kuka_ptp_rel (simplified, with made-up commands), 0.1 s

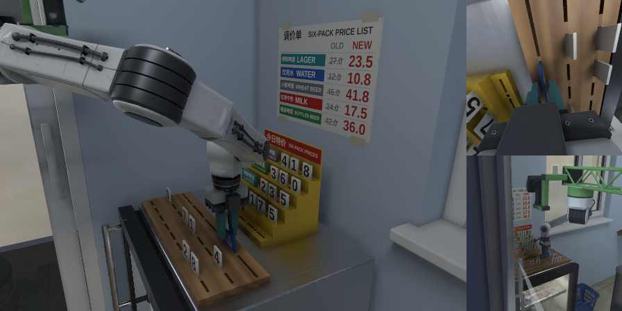R joints 53 84 -119 93 -98 61 -51, 766 -60 56, 0 0 -100, -100 -6 0, 21. Torso joints 580. Base. Camera 490 -752 492, 37 88 -30, 92 -40 -1

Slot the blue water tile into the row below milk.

PTP_REL {A1 -0.02, A2 -0.07, A3 -0.03, A4 -0.13, A5 -0.01, A6 -0.04, A7 -0.08}
GRIP(0.0)
